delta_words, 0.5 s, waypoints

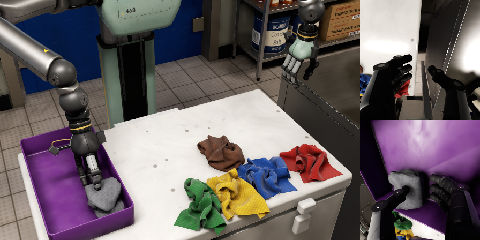R -240 887 893, 19 90 -40, -38 45 81, 43, tips 0 -32 145, 23 29 147, 0 29 147, -23 29 146. L 391 777 1259, 1 100 1, 90 -1 43, 34, tips 0 26 145, 23 -25 147, 0 -25 147, -23 -25 147. Base. Camera 1780, 0 60 80, 100 0 0

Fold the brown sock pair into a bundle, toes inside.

R left 11 up 18 away 23 tipaway 1 close 1t500501500i500500500m500500500r500500500 L right 0 tipaway 0 close 1t500500500i500500500m500500500r500500500 B500500500
